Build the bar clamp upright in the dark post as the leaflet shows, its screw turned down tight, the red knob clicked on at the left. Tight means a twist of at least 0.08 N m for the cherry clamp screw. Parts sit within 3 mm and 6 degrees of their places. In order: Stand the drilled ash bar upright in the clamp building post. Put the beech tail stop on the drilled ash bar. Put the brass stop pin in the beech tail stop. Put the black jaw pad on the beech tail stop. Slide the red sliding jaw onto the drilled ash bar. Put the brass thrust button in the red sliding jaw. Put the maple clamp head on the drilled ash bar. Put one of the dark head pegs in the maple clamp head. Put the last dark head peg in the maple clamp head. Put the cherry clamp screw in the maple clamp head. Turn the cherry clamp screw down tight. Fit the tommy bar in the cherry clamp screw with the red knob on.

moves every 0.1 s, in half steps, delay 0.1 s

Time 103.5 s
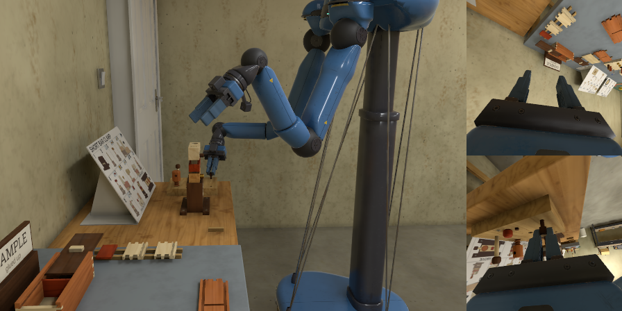C513 R475618683484569429598500479012e562568708 L477538522436564458554499416052e558562573

R500474500
R500464500
R502458496500498502500
R501456492503496508500
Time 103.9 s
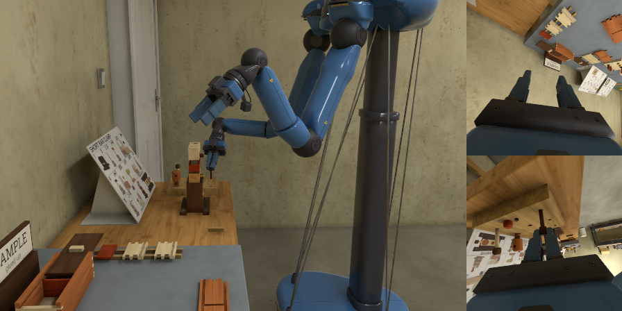C513 R475611683484569429598501479012e563568708 L477538522436564458554499416052e558562573

R502456480506494518500
R505456463509488529500
R507454447516482543500
R508450437521478552500
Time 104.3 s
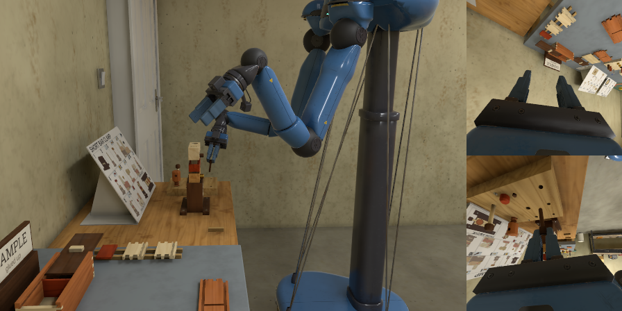C513 R476601675475570433597524489012e569570705 L477538522436564458554499416052e558562573

R510446433525476554500
R512440431529476552500
R512436431533476551500
R510434433535474549500
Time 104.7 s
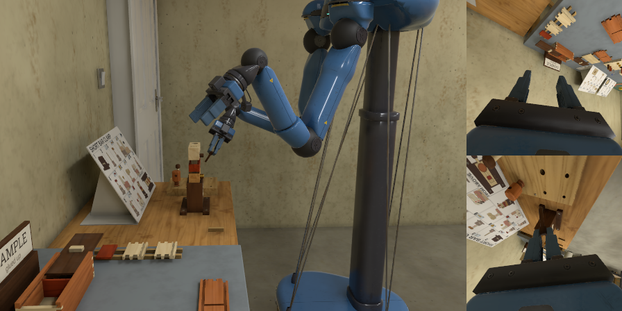C513 R478590662460571442582556512012e577571702 L477538522436564458554499416052e558562573

R510436433538474545500
R510438433542474540500
R510442433546474538500
R512448433548474536500
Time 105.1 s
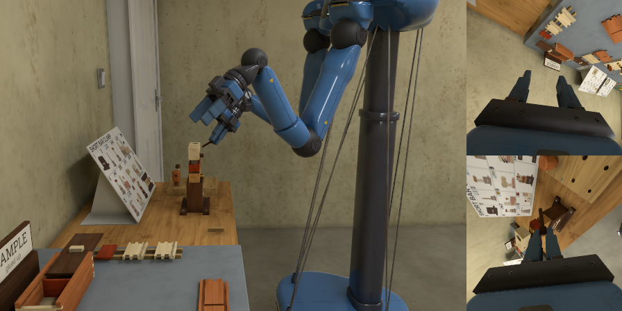C513 R481574645445572457550570551012e577571699 L477538522436564458554499416052e558562573

R512460435549474532500
R512470435551474527500
R514484432553474525500
R514500434554474521500
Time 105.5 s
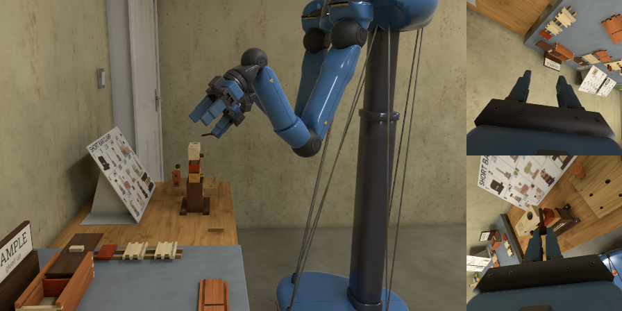C513 R483568630436572473523551583012e572569690 L477538522436564458554499416052e558562573

R514520434556474517500
R512534435555474513500
R507542443549476509500
R502542456539482504500
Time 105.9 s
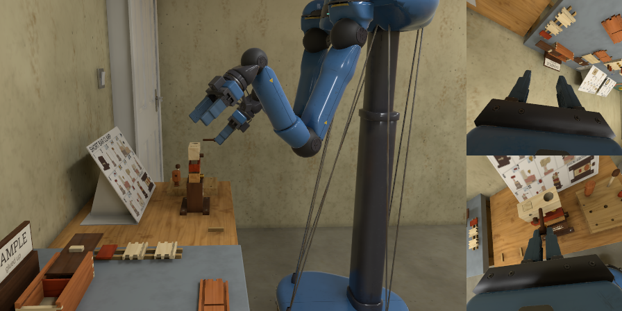C513 R486573618432572489503518598012e569567681 L477538522436564458554499416052e558562573

R497532472524488502500
R493516487512494501500
R496506496
hold
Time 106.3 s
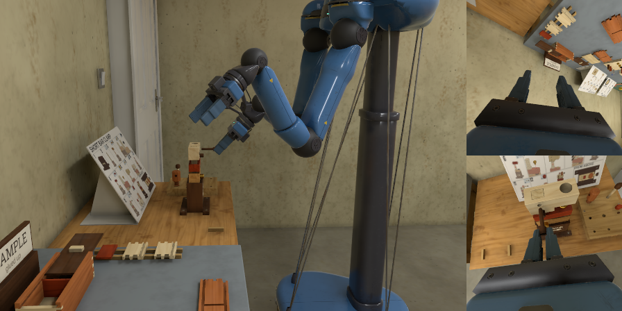C513 R485579612431573496495501600012e568565676 L477538522436564458554499416052e558562573

hold
hold
R498500500
R494500501500498500500
R492498501
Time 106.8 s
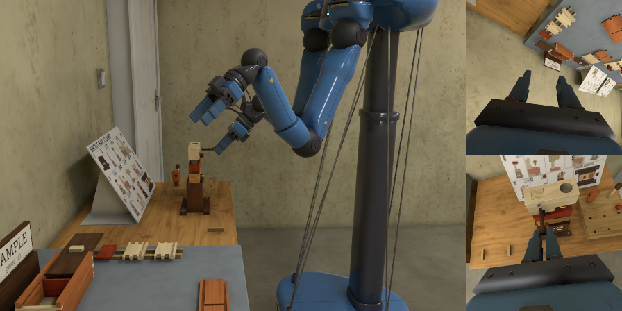C513 R484579612431573496495501600012e568565676 L477538522436564458554499416052e558562573

R490498501
R490500499
R490500499
R490500501
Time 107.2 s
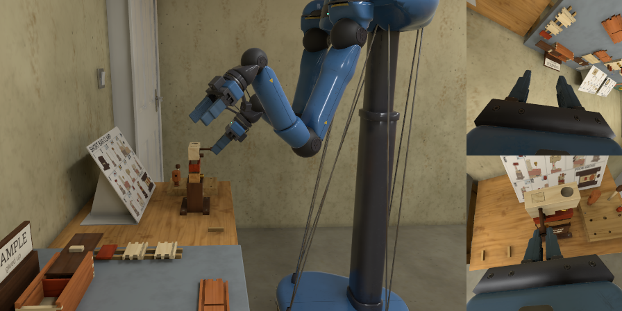C513 R482579612431573495494501600012e566565675 L477538522436564458554499416052e558562573

R490500501
R490498501
R490498499
R490500499
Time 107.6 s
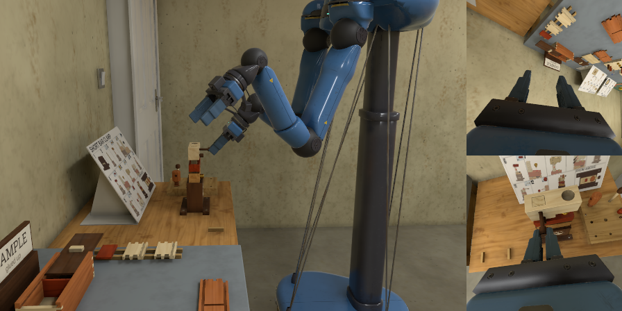C513 R480579612431573495494501600012e566564675 L477538522436564458554499416052e558562573

R490500499
R492498499
R492498501
R490500501
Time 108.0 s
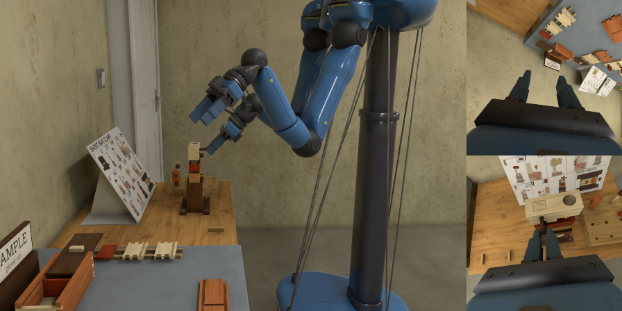C513 R478579612431573495494501600012e564564674 L477538522436564458554499416052e558562573

R490500499
R490500499
R490500501
R490498501
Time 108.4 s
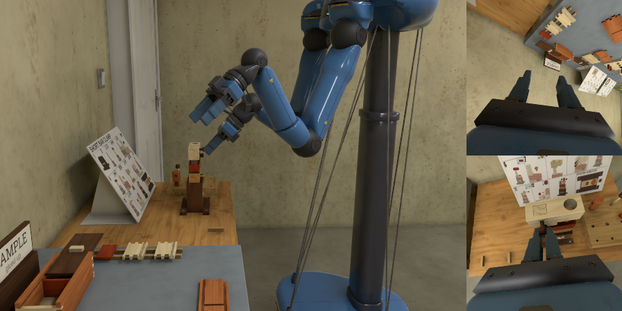C513 R476579612431573495494501600012e563563673 L477538522436564458554499416052e558562573

R490498499
R490500499
hold
hold
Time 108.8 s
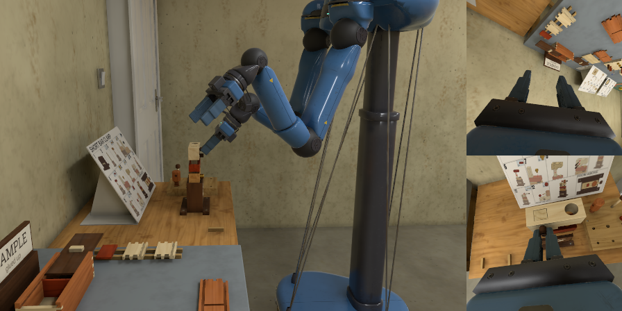C513 R473579612431573495494501600012e562563673 L477538522436564458554499416052e558562573

hold
hold
R500500500500500500510
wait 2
R502498500
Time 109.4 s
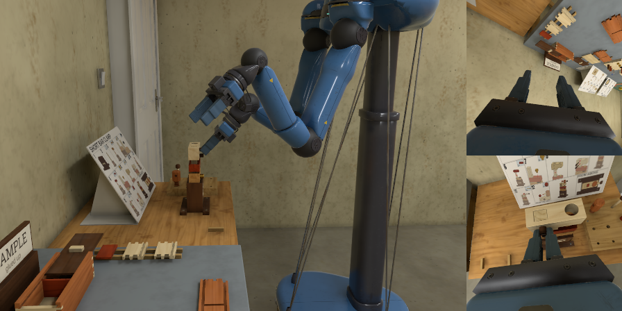C513 R473579612431573495494501600018e562563673 L477538522436564458554499416052e558562573

R508492501
R516484504
R532474515
R543470530500500498500
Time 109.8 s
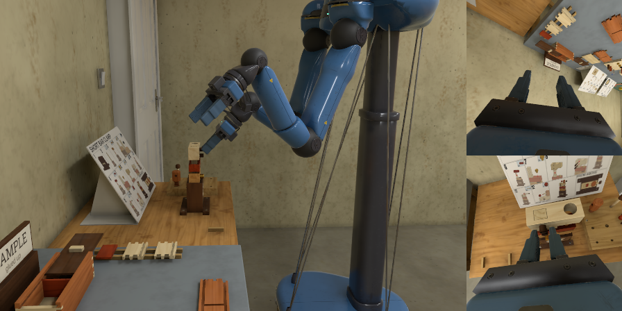C513 R475577612431573495494501600022e562563673 L477538522436564458554499416052e558562573

R543480556499502490500
R534494583498506478500
R507510600497512464500
R477522601496514454500
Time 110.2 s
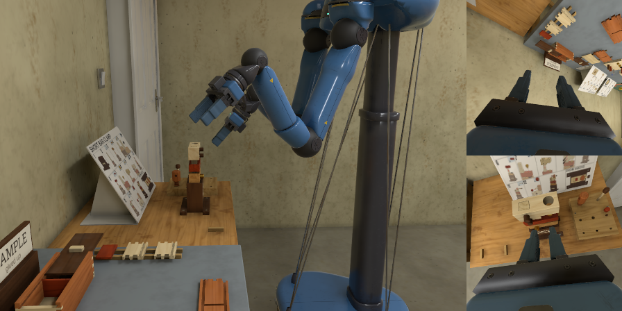C513 R484573627440580496498503600022e565566681 L477538522436564458554500416052e558562573

R448532591496514452500
R429540579496514454500
R420548566498514460500
R415554556501512468527
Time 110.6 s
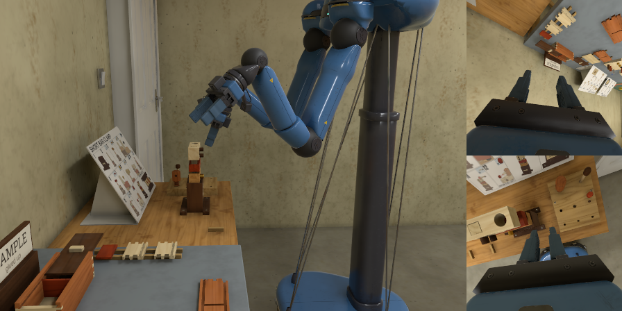C513 R472581646471596498510505599022e548560682 L477538522436564458554499416052e558562573

R412558548502510474500
R416562542500508476500
R425558533500506482500
R434554526501506486500
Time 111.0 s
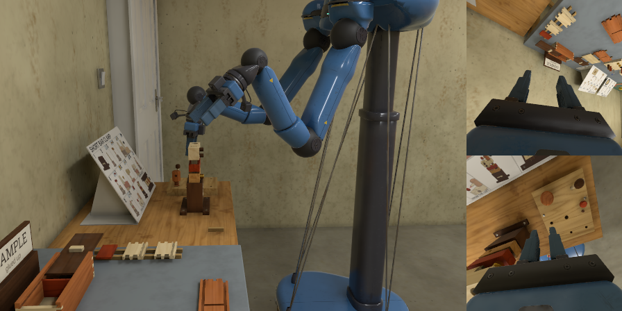C513 R453595656492600499518502598035e530549683 L477538522436564458554499416052e558562573

R446544521501504490500
R461532514501502494500
R477520508500502498500
hold
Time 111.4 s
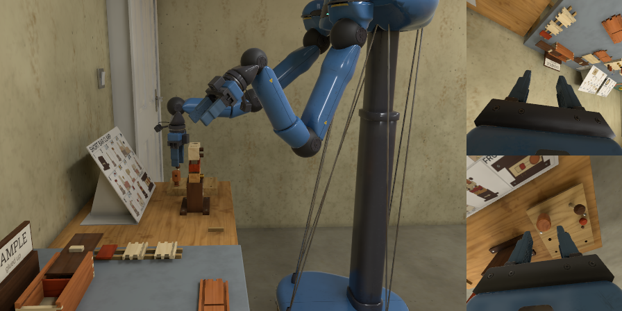C513 R443603660500600500520500598049e520539683 L477538522436564458554499416052e558562573

R498500500
hold
R500500498500500500500
hold
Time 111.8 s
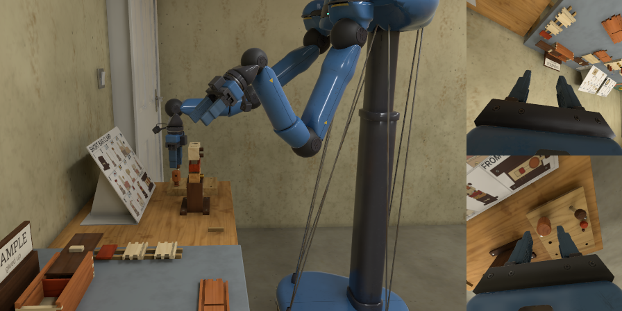C513 R442604660500600500521500598049e518537683 L477538522436564458554499416052e558562573

hold
R500514500
R502530500
R502540500
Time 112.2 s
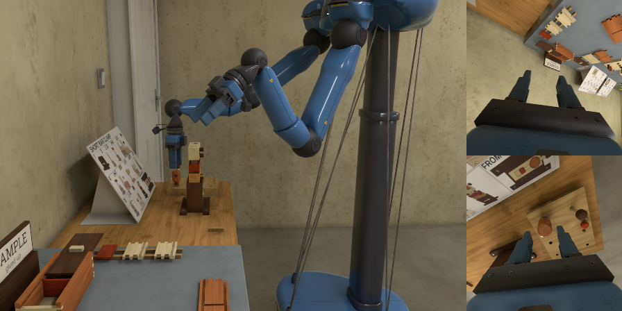C513 R442607660500600500521500598049e518536683 L477538522436564458554499416052e558562573

R500542500
R500532500
R500518500
R500508500
